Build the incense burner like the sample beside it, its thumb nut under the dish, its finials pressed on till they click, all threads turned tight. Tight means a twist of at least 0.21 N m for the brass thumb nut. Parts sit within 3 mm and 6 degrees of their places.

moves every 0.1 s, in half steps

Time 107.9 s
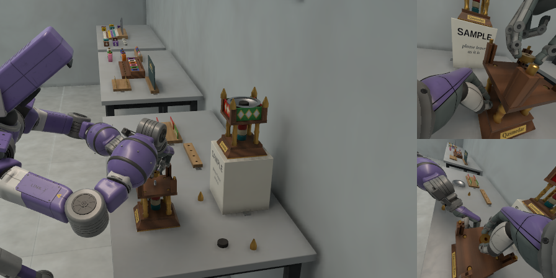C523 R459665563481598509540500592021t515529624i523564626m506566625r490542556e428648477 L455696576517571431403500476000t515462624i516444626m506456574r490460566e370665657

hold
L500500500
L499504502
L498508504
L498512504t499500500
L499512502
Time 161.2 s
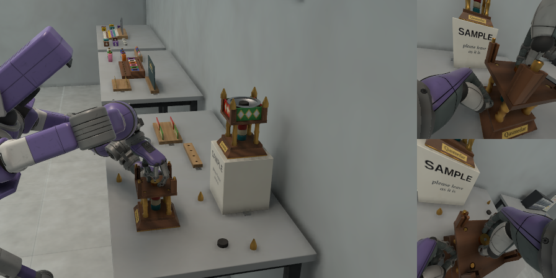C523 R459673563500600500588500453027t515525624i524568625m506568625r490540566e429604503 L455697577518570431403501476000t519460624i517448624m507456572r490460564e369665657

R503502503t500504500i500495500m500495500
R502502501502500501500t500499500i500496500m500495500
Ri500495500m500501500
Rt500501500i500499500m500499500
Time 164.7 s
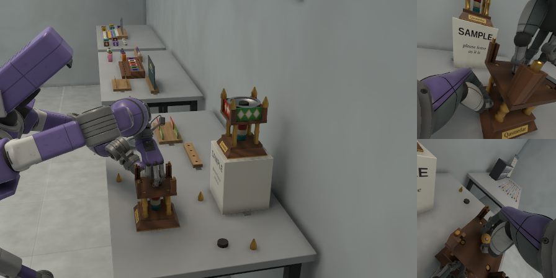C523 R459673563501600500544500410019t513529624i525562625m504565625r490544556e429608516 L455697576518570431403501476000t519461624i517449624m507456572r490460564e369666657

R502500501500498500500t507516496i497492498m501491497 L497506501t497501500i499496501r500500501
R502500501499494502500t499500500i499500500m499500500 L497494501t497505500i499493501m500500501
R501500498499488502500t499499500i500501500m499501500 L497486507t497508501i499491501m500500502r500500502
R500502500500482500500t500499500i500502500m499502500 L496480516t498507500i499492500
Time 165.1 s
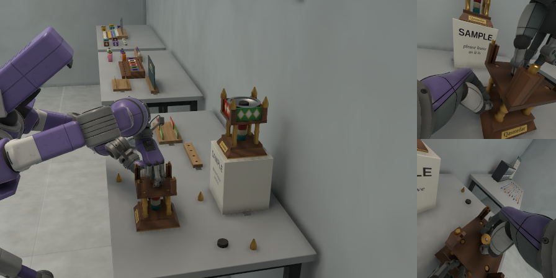C523 R459673563500600500549500413023t512527624i525564625m504567625r490544556e429608515 L455695577517571431403500476001t516465624i516442625m507456574r490460565e369665658

R500500500500480500500t500499500i500502500m500502500 L492482529i499495500
R500498500500484500500t500498500i500503500m500503500 L489484541
R502490494500490500500t501492500i500508500m501507500r500498504 L490490544502500501500t500501500
R504478486t502493500m501505500r500499505 L497494538506500502500
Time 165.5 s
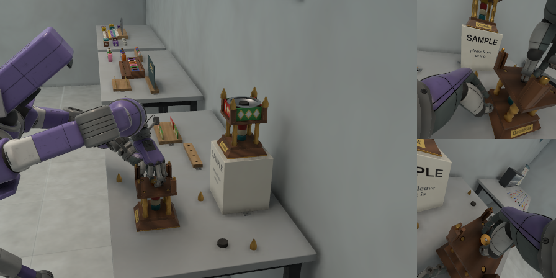C523 R459672563500600500559500419028t512525624i525567625m504569625r490544556e429606512 L453692584517571432403500476007t515469624i515438625m507456574r490460566e364660662

R509470463t502496500i499505500m501502500r500499505 L500496548512500503500
R516468435500504500500t501500500m501500500r500499505e495478439 L501494565519500506500
R521470413500506500500t501501500e492478421 L500492582526500506500e482454523
R523476403500506500500r500499503e491486414 L499492591527500507500e481454520
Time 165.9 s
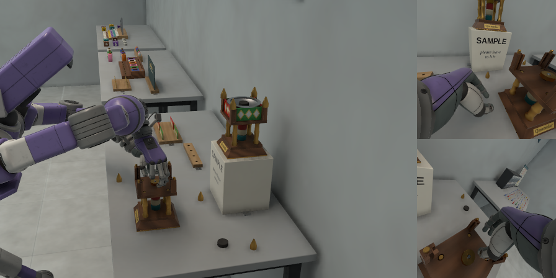C523 R462665550500600500558500418038t514520624i524573625m506573625r490541564e428602500 L453691599515580442403500476007t515469624i515438625m507456574r490460566e361653666

R525482400500506500500r500499502e487492412 L499492595527500507500
R527488401e484498415 L500494593527500507500
R527490401500504500500e482506419 L499494595527500509500
R525492400499506502500e478506423 L500492593527500509500
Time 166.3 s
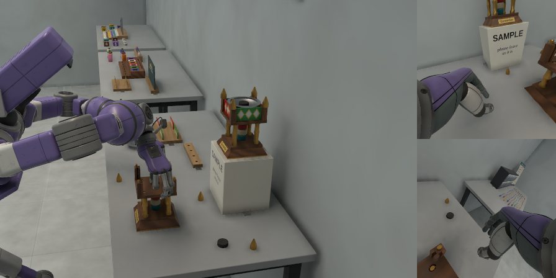C523 R467662531500600501556500417038t515520624i524573625m506573625r490540566e425602481 L453690618511590458403500475007t515469624i515438625m507456574r490460566e357646669

R526494396500506500500e473508424 L501492596527500507500
R526494396500506500500e472512427 L500494598527500507500
R524496397498506499500e471516434 L499494595529500508500
R526498398498506499500e471516440 L499494595529500508500
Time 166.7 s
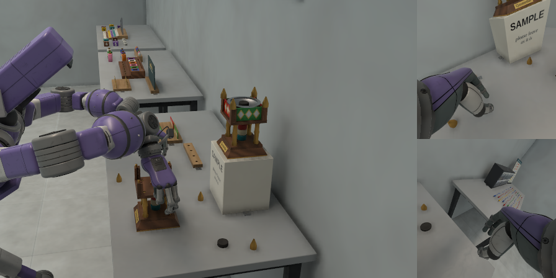C523 R473661505500600501551501414038t515520624i524573625m506573625r490540566e418604464 L452688643505598479403499476007t515469624i515438625m507456574r490460566e355642671

R527500399500506500500e471528440 L499494591527500507500
R527500399500506500500e472536443 L499494584526500506500
R526502396498506499500e473530452 L500496567520500504500
R526504396 L500496546514500504500
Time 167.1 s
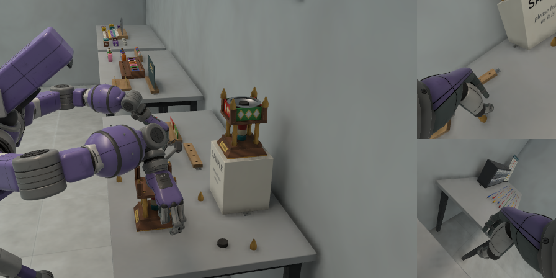C523 R479661482500600501547501412038t515520624i524573625m506573625r490540566e412610452 L452687661500600497403499476007t515469624i515438625m507456574r490460566e354640671

R525506400501504498500 L501500522
R526508398501506498500 L501500507
R524510402498506499500 L500500500
R523512410498506499500
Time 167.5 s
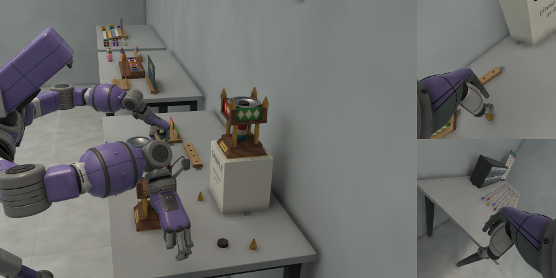C523 R484662460500600501544501410038t515520624i524573625m506573625r490540566e407616445 L452687665499600500403499476007t515469624i515438625m507456574r490460566e355640671

R519516430
R512518455
R505512478
hold
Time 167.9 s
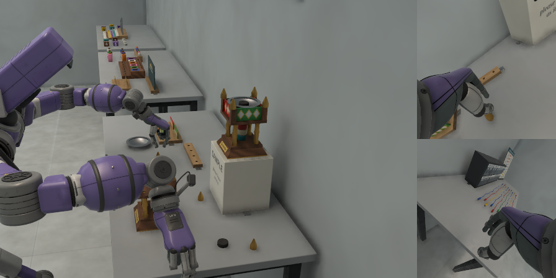C523 R487666449500600501543501410038t515520624i524573625m506573625r490540566e405618443 L452687665499600500403499476007t515469624i515438625m507456574r490460566e355640671

R500502500500502500500
hold
hold
Rt500499500i500502500m500499499
Rt500491502i498511502m499488493
